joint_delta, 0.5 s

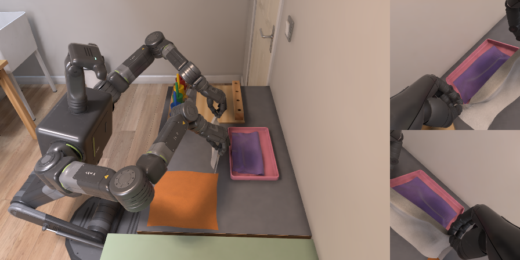R joints 118 20 -87 94 67 -78 65, 592 7 141, 5 1 -100, 98 20 6, 0, tips 15 45 121, 23 56 125, 4 59 124, -13 54 122, -28 56 110. L joints 138 50 -112 110 77 -66 60, 575 212 141, 5 2 -100, -100 5 -5, 0, tips 18 -46 122, 25 -56 126, 4 -52 124, -12 -48 121, -28 -51 109. Torso joints 134. Base. Camera 633 -726 891, -12 73 -67, 99 14 -4

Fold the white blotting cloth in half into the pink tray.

Rt504522488i497484493m500493497r500500500l500500500 L500499500499500499500500t501476486i495518492m500506497r500500500l500500500 B500500500
